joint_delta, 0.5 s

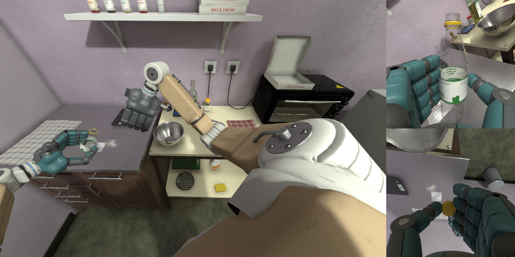R joints 38 27 99 52 -105 -113, 615 -203 233, 33 40 -85, -77 63 -1, 20, tips 0 -30 180, 43 15 183, 14 15 183, -14 15 183, -43 15 183. L joints 52 11 32 90 -65 -35, 751 8 141, 34 -90 -26, -84 -16 -53, 51, tips 0 45 179, 43 -32 183, 14 -32 183, -14 -32 183, -43 -32 183. Torso joints 682. Camera 83 -60 641, 53 -51 -68, -69 -72 0

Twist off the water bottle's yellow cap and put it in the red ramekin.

R356669536668612640485t500523492i500490496m500487494r500488494l500490496 L501500496502500498485t500476494i500510497m500511497r500511497l500511498
